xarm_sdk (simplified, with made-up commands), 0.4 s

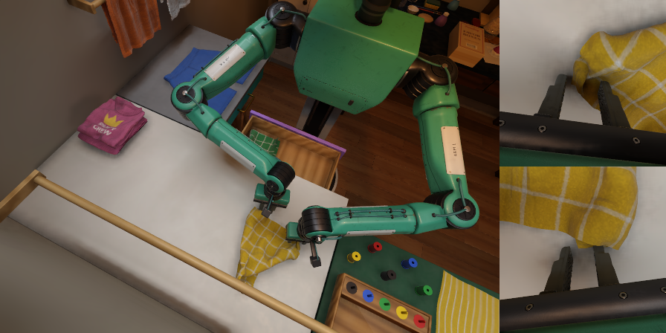R 550 -45 799, 13 0 -99, 25 -97 3, 26. L 605 94 799, -1 0 -100, 34 -94 0, 40. Base. Camera 896 -35 1664, -48 -14 -87, -42 90 9
right.set_servo_cartesian([550.3, -44.8, 798.6, 178.2, -7.0, 14.8])
right.set_gripper_position(203)
left.set_servo_cartesian([605.4, 93.8, 799.0, -179.9, 0.7, 19.7])
left.set_gripper_position(306)
base.move(0.0, 0.0, 0.0)

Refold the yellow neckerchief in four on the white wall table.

right.set_servo_cartesian([557.6, -44.5, 798.7, 178.2, -7.0, 14.7])
base.move(0.1, 0.0, 0.0)
